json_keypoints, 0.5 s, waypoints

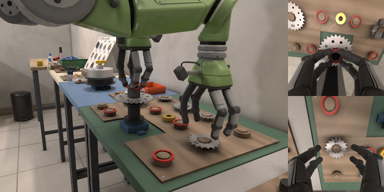R 453 -187 58, 0 0 -100, 0 100 0, 77, tips 19 -47 147, 18 47 146, -18 46 146, -18 -46 147. L 362 -1 129, 0 0 -100, 9 -100 0, 17, tips 20 15 146, 18 -18 146, -18 -17 145, -18 18 146. Base. Camera 104 -527 245, 47 85 -25, 88 -48 1
{"right": {"points": [453.4, -187.1, 177.8, 453.3, -235.9, 57.9, 453.4, -138.7, 57.8], "thumb": [18.6, -46.6, 146.9], "index": [18.4, 46.6, 146.2], "middle": [-18.4, 46.1, 146.4], "ring": [-18.4, -46.3, 146.8]}, "left": {"points": [361.7, -0.6, 249.0, 363.7, -19.2, 129.1, 360.5, 17.1, 128.9], "thumb": [19.6, 14.6, 145.7], "index": [18.4, -17.9, 145.8], "middle": [-18.4, -17.0, 145.1], "ring": [-18.4, 18.1, 145.8]}, "base": [0.0, 0.0, 0.000]}

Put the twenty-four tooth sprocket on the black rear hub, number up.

{"right": {"points": [455.8, -186.4, 157.3, 455.1, -235.4, 37.4, 456.1, -137.7, 37.2], "thumb": [18.6, -46.7, 146.8], "index": [18.4, 47.0, 146.2], "middle": [-18.4, 47.2, 146.4], "ring": [-18.4, -46.5, 146.8]}, "left": {"points": [362.3, -0.4, 236.7, 363.7, -11.4, 116.8, 361.9, 9.7, 116.7], "thumb": [18.1, 4.9, 141.6], "index": [18.4, -3.3, 140.1], "middle": [-18.4, -3.4, 140.1], "ring": [-18.4, 3.2, 139.9]}, "base": [0.1, -0.1, 0.000]}
